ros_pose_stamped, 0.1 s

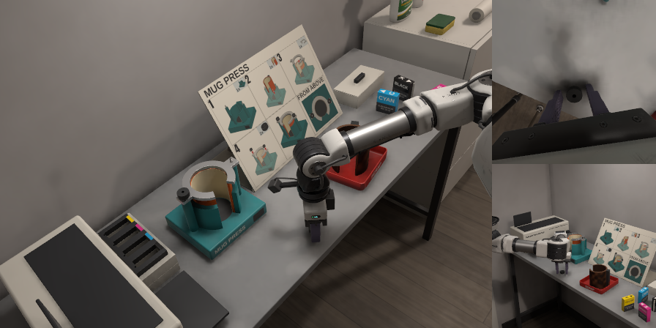R 628 139 12, 0 -1 -100, 92 -38 0, 44. Base. Camera 43 439 816, 72 -20 -66, -36 -93 -12
pose: {position: {x: 0.6284, y: 0.1392, z: 0.0121}, orientation: {x: 0.831, y: 0.557, z: -0.004, w: 0.003}}
gripper: {position: 0.0444}
base: {forward: 0.0000, left: 0.0000, turn_left: 0.000}

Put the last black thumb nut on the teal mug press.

pose: {position: {x: 0.6283, y: 0.1389, z: 0.0121}, orientation: {x: 0.831, y: 0.557, z: -0.002, w: 0.003}}
gripper: {position: 0.0044}
base: {forward: -0.0001, left: 0.0000, turn_left: 0.000}
